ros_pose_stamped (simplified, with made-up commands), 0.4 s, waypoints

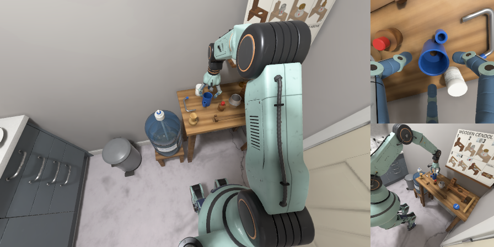R 562 -58 97, -1 0 -100, 77 63 0, 74, tips 0 -45 147, 39 23 147, -39 22 147. Base. Camera 40 196 685, 50 -10 -86, -20 -98 0
pose: {position: {x: 0.5616, y: -0.0583, z: 0.0972}, orientation: {x: -0.428, y: -0.904, z: 0.001, w: 0.003}}
gripper: {position: 0.0736}
thumb: {thumb_x: 0.0000, thumb_y: -0.0450, thumb_z: 0.1466}
index: {index_x: 0.0388, index_y: 0.0226, index_z: 0.1468}
middle: {middle_x: -0.0386, middle_y: 0.0222, middle_z: 0.1467}
base: {forward: 0.0000, left: 0.0000, turn_left: 0.000}

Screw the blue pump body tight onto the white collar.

pose: {position: {x: 0.5595, y: -0.0567, z: 0.0655}, orientation: {x: -0.428, y: -0.904, z: 0.001, w: 0.003}}
gripper: {position: 0.0741}
thumb: {thumb_x: 0.0000, thumb_y: -0.0446, thumb_z: 0.1466}
index: {index_x: 0.0383, index_y: 0.0224, index_z: 0.1468}
middle: {middle_x: -0.0381, middle_y: 0.0221, middle_z: 0.1466}
base: {forward: -0.0002, left: 0.0001, turn_left: 0.000}
